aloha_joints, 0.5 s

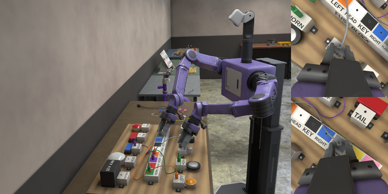R joints 114 -3 39 85 -91 -29 84, 596 51 70, 51 24 -82, 42 -91 0, 32. L joints 86 59 75 120 -112 -81 106, 523 226 71, 53 9 -85, 17 -99 0, 32. Torso joints 744. Base. Camera 920 1525 749, -15 -94 -29, -98 17 -4
[1.495, 1.036, 1.311, 2.101, -1.951, -1.407, 1.856, 0.34, 1.996, -0.061, 0.679, 1.485, -1.589, -0.514, 1.462, 0.34, 0.744, 0.000, 0.000, 0.000]

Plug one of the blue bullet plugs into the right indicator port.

[1.500, 1.044, 1.312, 2.111, -1.946, -1.412, 1.856, 0.34, 2.023, -0.032, 0.699, 1.523, -1.597, -0.524, 1.462, 0.34, 0.745, 0.000, 0.000, 0.000]
